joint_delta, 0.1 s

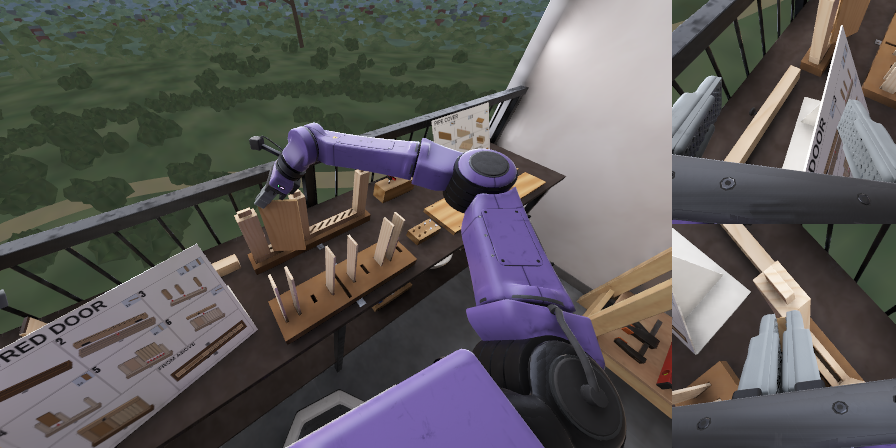R joints 105 34 78 83 106 59 -44, 616 -30 1087, 24 62 -75, 93 -36 0, 7. L joints 125 98 74 102 111 80 -82, 489 396 1179, 53 -69 -49, -84 -53 -15, 94. Torso joints 768. Base. Camera 123 -31 1484, 62 -27 -73, -40 -92 0

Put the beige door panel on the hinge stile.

R458416531329549596298493 L501502501502500501501500 B500500500
